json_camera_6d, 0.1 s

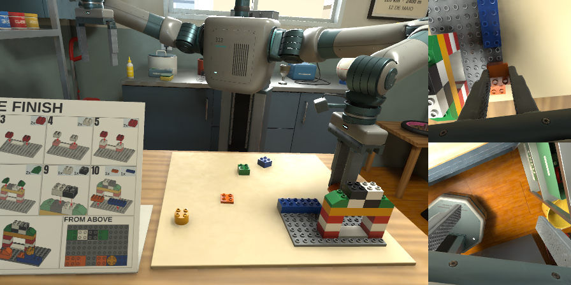R -408 -292 953, -5 92 39, -90 -22 39, 128. L 292 106 626, -5 92 40, -11 -40 91, 31. Base. Camera 399, 5 -92 -39
{"right": {"position": [-0.408, -0.292, 0.953], "rotation": [-0.439, 0.334, -0.834, -0.897, -0.216, 0.385], "gripper": 0.128}, "left": {"position": [0.292, 0.106, 0.626], "rotation": [-0.993, -0.006, -0.121, -0.108, -0.400, 0.910], "gripper": 0.031}, "base": [0.000, 0.000, 0.000]}

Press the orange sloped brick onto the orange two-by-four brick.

{"right": {"position": [-0.408, -0.292, 0.953], "rotation": [-0.439, 0.335, -0.834, -0.897, -0.216, 0.385], "gripper": 0.128}, "left": {"position": [0.299, 0.119, 0.623], "rotation": [-0.996, -0.025, -0.081, -0.064, -0.401, 0.914], "gripper": 0.019}, "base": [0.000, 0.000, 0.000]}
